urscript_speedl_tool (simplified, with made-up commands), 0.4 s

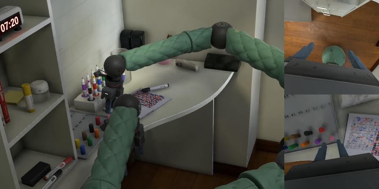R -198 940 1585, -19 98 8, 39 0 92, 34. L -93 903 1168, 0 100 0, 45 0 90, 110. Base. Camera 1768, -3 49 87, 100 7 0

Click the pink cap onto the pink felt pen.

right: speedl(in_tool([0.001, 0.001, 0.075, 0.00, 0.00, 0.00]), a=5)
right: rq_move(176)
left: speedl(in_tool([0.000, 0.000, 0.000, 0.00, 0.00, 0.00]), a=5)
left: rq_move(0)
set_base([0.000, 0.000, 0.000])
